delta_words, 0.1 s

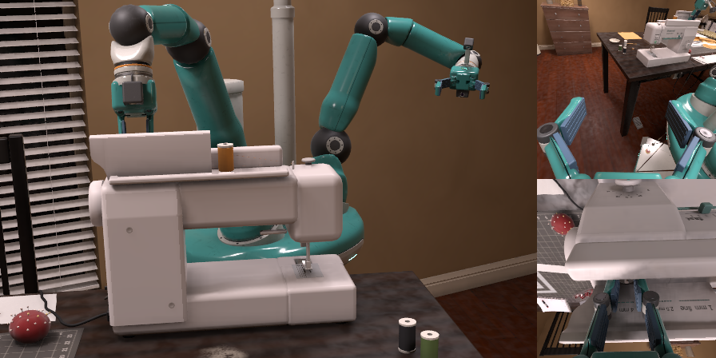R -224 257 1217, 4 94 -33, 99 0 11, 18. L 474 240 1879, -32 24 -92, -95 -7 31, 96. Camera 542, -1 23 97, 100 3 0

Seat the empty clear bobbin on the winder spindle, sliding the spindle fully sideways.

R left 1 down 2 near 1 tipaway 0 close 5 L near 1
